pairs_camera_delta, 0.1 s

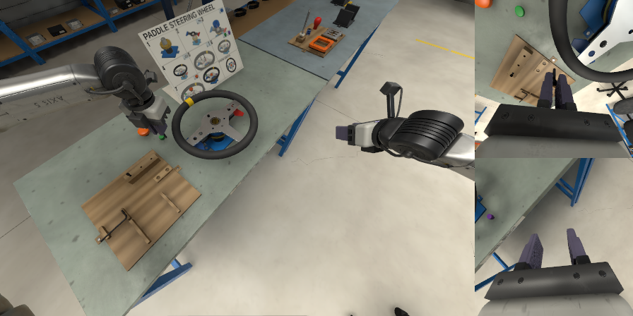R 329 -80 468, -13 -22 97, 98 -18 9, 44. L -232 -90 470, 0 46 89, 99 15 -7, 9. Base. Head 0 63. Camera 564, 0 -45 -89

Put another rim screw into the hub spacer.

R: position x=+0 y=+0 z=+0 | L: position x=+31 y=-14 z=+1 rotation rx=+0.3 ry=-10.1 rz=-20.1 grip=-8 | base forward=+0 left=+0 turn_left=+0.0
